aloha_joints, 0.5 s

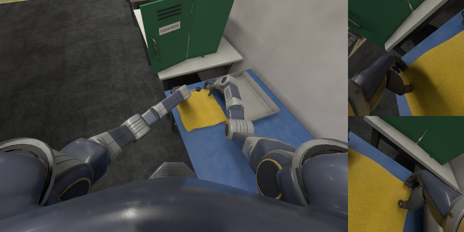R joints 15 44 -11 36 31 -47 -34, 675 -252 28, 2 4 -100, 96 27 3, 50, tips 15 15 124, 21 79 125, 4 79 125, -12 80 121, -27 82 109. L joints -19 45 -38 40 -10 -61 72, 613 -37 28, 3 -2 -100, -96 -28 -3, 50, tips 15 -14 124, 21 -79 125, 4 -80 125, -13 -80 121, -28 -82 109. Torso joints 674. Base. Head 0 62. Camera 99 -1 716, 47 0 -88, 0 -100 0
[-0.324, 0.784, -0.660, 0.698, -0.180, -1.060, 1.253, 0.52, 0.015, -0.014, 0.124, 0.021, -0.079, 0.125, 0.004, -0.080, 0.125, -0.013, -0.080, 0.121, -0.028, -0.082, 0.109, 0.263, 0.770, -0.193, 0.636, 0.534, -0.816, -0.596, 0.52, 0.015, 0.015, 0.124, 0.021, 0.079, 0.125, 0.004, 0.079, 0.125, -0.012, 0.080, 0.121, -0.027, 0.082, 0.109, 0.674, 0.000, 0.000, 0.000, 0.001, 1.082]

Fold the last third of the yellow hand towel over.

[-0.328, 0.784, -0.657, 0.669, -0.178, -1.031, 1.260, 0.53, 0.015, -0.014, 0.124, 0.021, -0.079, 0.125, 0.004, -0.079, 0.125, -0.013, -0.080, 0.121, -0.028, -0.082, 0.109, 0.256, 0.781, -0.193, 0.596, 0.535, -0.796, -0.607, 0.52, 0.015, 0.015, 0.124, 0.021, 0.080, 0.125, 0.004, 0.080, 0.125, -0.012, 0.080, 0.121, -0.028, 0.082, 0.109, 0.674, 0.000, 0.000, 0.000, 0.001, 1.080]
